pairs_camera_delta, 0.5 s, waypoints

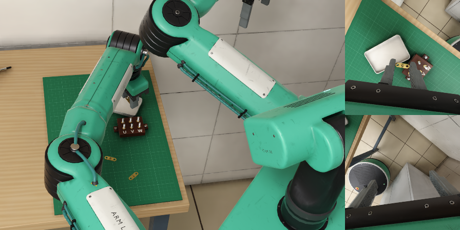R 207 -261 1440, -10 67 73, 54 -58 61, 110. L -110 -43 1479, -2 52 85, 58 70 -41, 29. Camera 1969, 10 -67 -73

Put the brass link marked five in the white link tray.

R: position x=+0 y=+0 z=-1 | L: position x=-22 y=-4 z=+32 rotation rx=+6.6 ry=-8.4 rz=-18.2 grip=-4
